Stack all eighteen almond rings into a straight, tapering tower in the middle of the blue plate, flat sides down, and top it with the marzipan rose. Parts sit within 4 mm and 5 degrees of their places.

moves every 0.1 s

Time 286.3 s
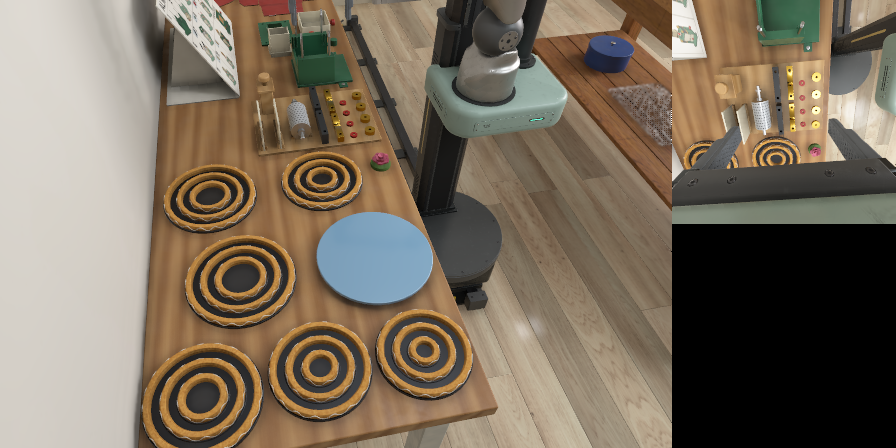C549 R491638526500600500598500520110e578559539

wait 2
R500500499 B500500499
R501500498500499500500 B500500497
R501500497 B500500496
R501500496500499500500 B500500495
R501500495500499500500 B500500493
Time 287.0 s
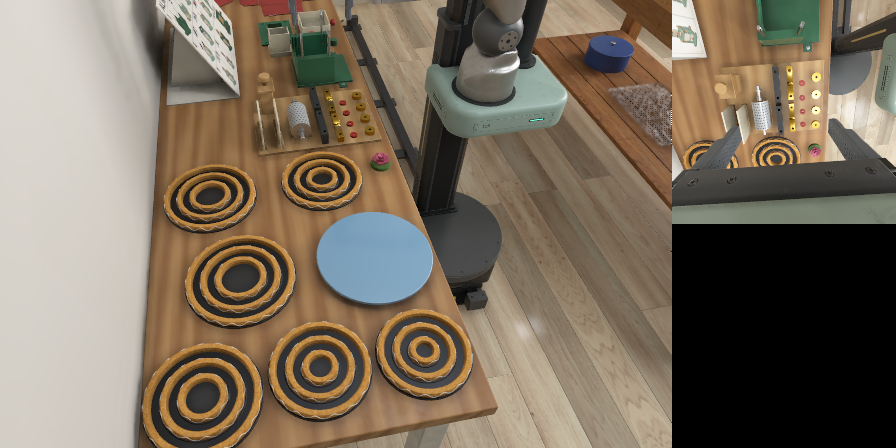C549 R491638526500600500598500520110e578559540

R501500494500498500500 B500500492
R502500493500498500500 B500500491
R502500492500498500500 B500500490
R502500492500498500500 B500500489
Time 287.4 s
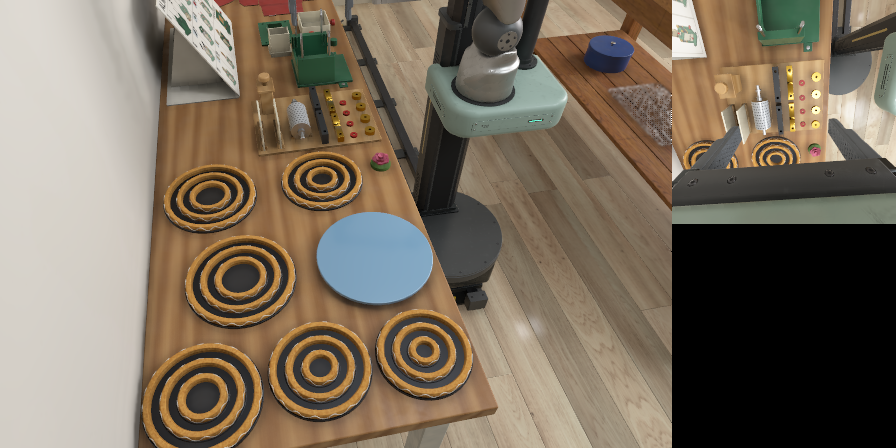C549 R491638526500600500598500520110e578559540

R502500491500497500500 B500500488
R503500490500497500500 B500500486
R503500489500497500500 B500500485
R503500489500497500500 B500500485
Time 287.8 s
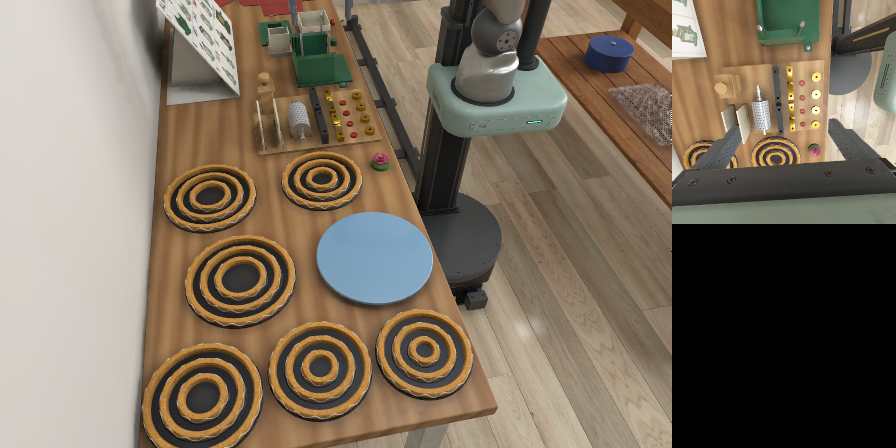C549 R491638526500600500598500520110e578559540

R503500488500497500500 B500500484
R504500487500497500500 B500500482
R504500486500496500500 B500500481
R504500486500496500500 B500500481
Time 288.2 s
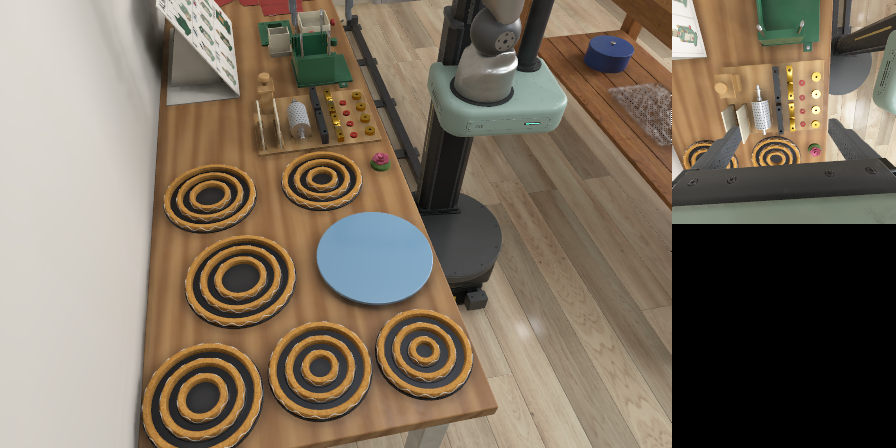C549 R491638526500600500598500520110e578559540

R504500486500496500500 B500500480
R504500485500496500500 B500500479
R504500484500496500500 B500500479
R504500484500495500500 B500500479
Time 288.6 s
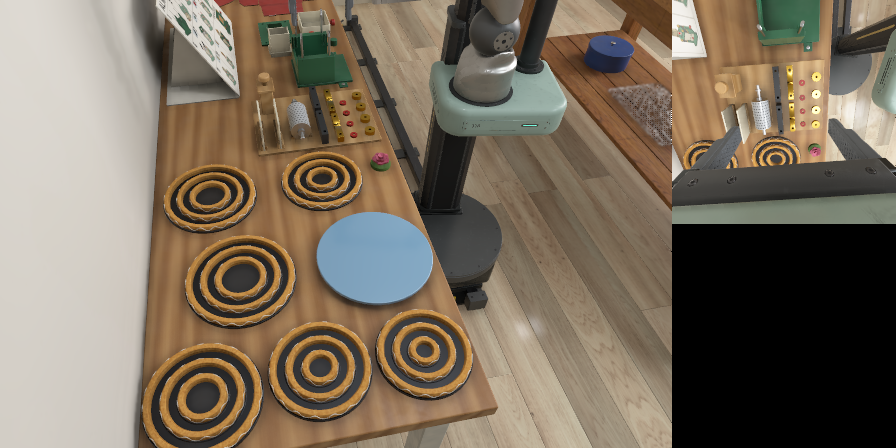C549 R491638526500600500598500520110e578559540

R505500484499495500500 B500500478
R505500483499495500500 B500500477
R504500483500495500500 B500500476
R504500483500496500500 B500500476
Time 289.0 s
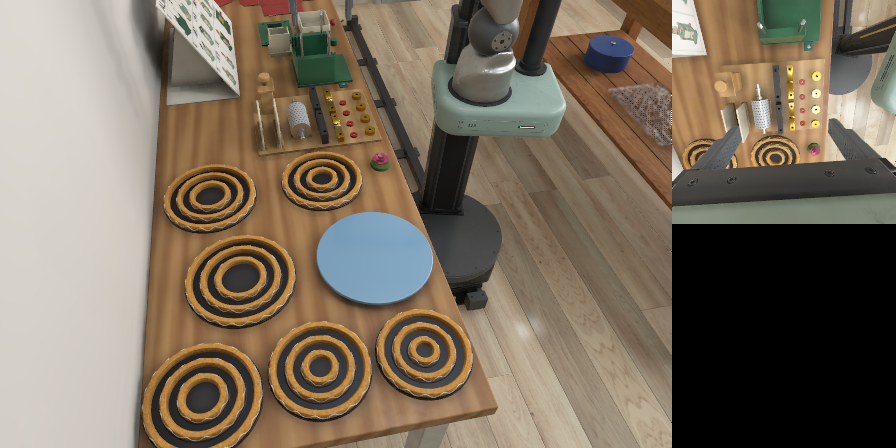C549 R491638525500600500598500521110e578559540

R505500483500496500500 B500500476
R505500482500495500500 B500500476
R505500482500495500500 B500500476
R505500483500495500500 B500500476
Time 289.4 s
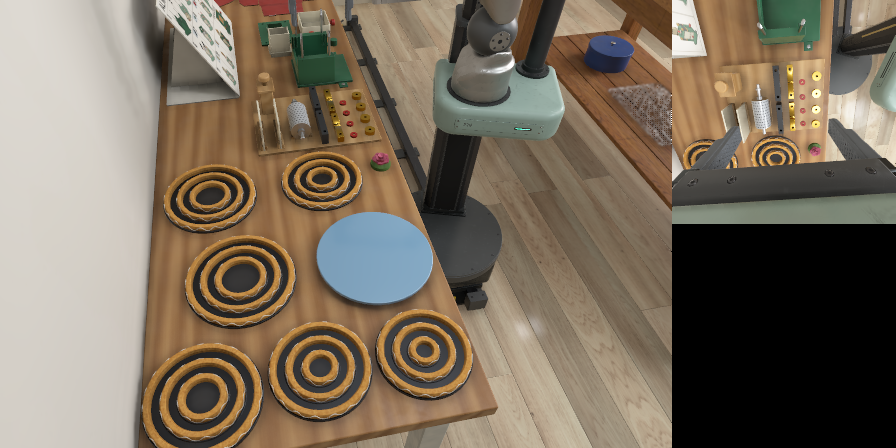C549 R491638525500600500598500521110e578558541

R505500483500495500500 B500500476
R505500482500495500500 B500500476
R505500482500495500500 B500500476
R505500483500495500500 B500500476
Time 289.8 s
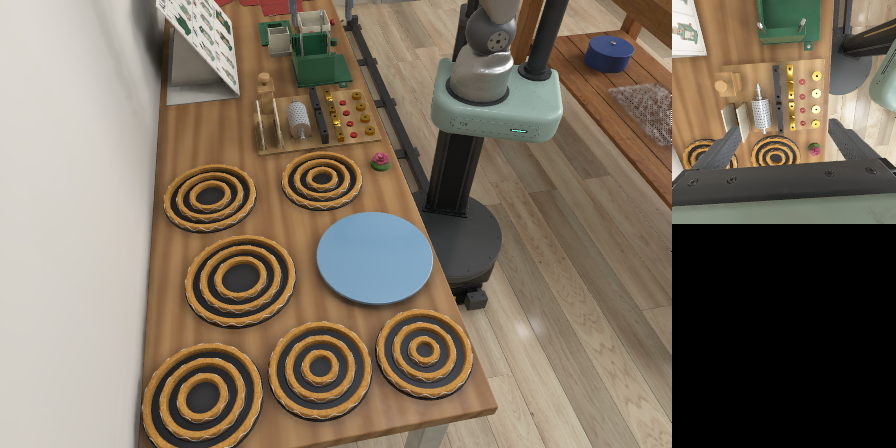C549 R491638525500600500598500521110e578558541

R505500483500495500500 B500500476
R505500483500495500500 B500500477
R505500484500496500500 B500500478
R504500484500496500500 B500500478
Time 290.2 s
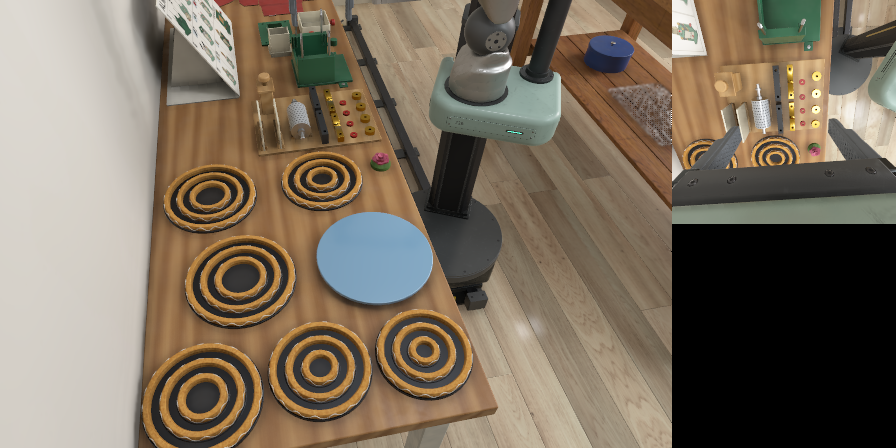C549 R491638525500600500598500521110e578558541

R504500485500495500500 B500500478
R504500485500495500500 B500500479
R504500485500496500500 B500500480
R504500486500497500500 B500500480
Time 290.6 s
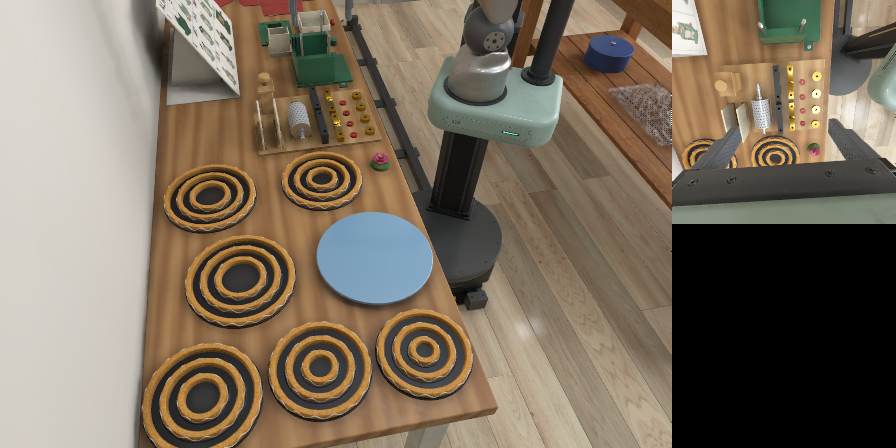C549 R491638525500600500598500521110e577558542

R504500487500496500500 B500500481
R504500487499496500500 B500500482
R504500487499497500500 B500500483
R503500488500497500500 B500500484
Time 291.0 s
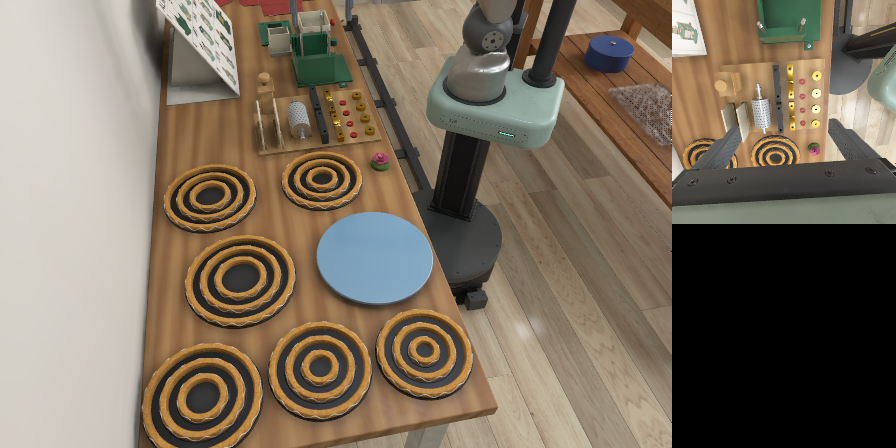C549 R491638525500600500598500521110e578558542

R503500489500497500500 B500500485
R503500490500497499500 B500500485
R503500491500497500500 B500500486
R502500491500498500500 B500500488
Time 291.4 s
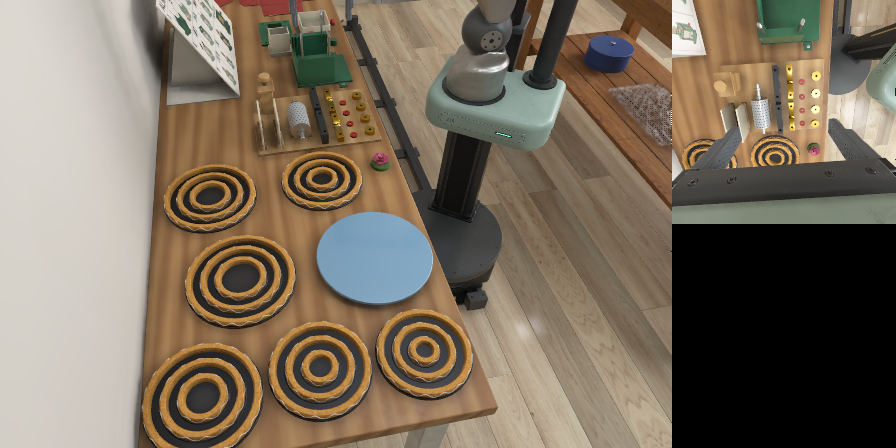C549 R491638525500600500598500521110e577558542

R502499492500498500500 B500500490
R501500493500498500500 B500500491
R502500494500498500500 B500500491
R502500495 B500500492
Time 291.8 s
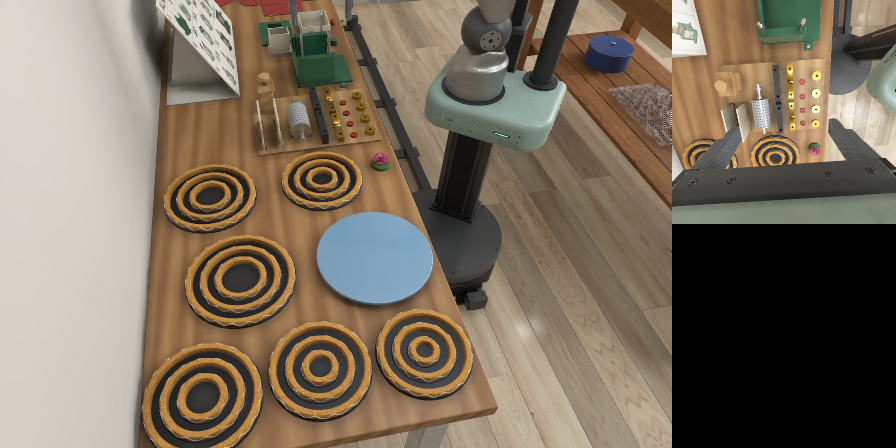C549 R491638525500600500598500521110e577558542

R501500496500499500500 B500500494
R501500497500499500500 B500500496
R501500497 B500500497
B500500498
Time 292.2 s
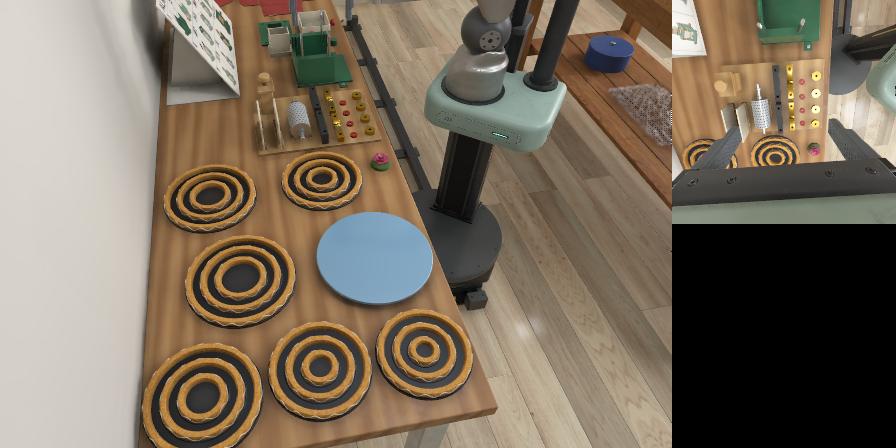C549 R491638525500600500598500521110e577558542

hold
hold
R499496495500499500460
R497492487500497500460
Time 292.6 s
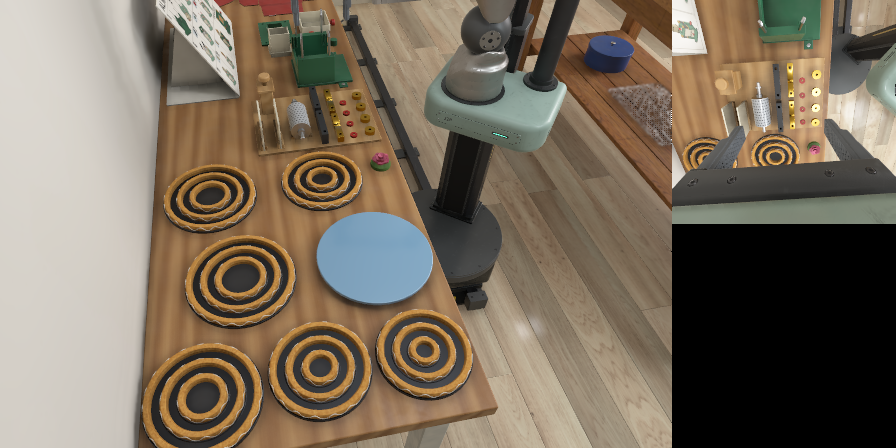C549 R491637523500600500598500522084e577558542

R494493477500495500460
R492497468500493500460
R490501459500492500460
R489505453500491500486
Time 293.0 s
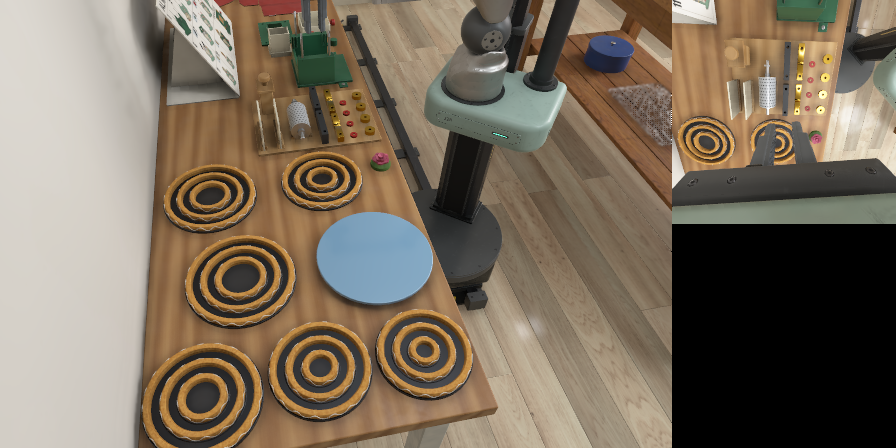C549 R487636508500600500595500532017e571559540

R488508451500491500500
R488509451500491500500
R489511452500491500500
R489513452499491500500
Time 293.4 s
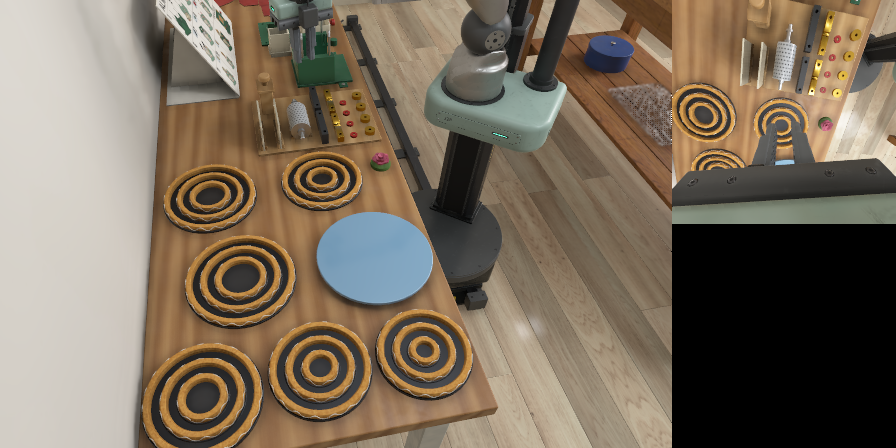C549 R482640486501600501589499545017e558563534

R488514453499491501500
R488515453500491501500
R489516453500491500500
R489518454499491500500
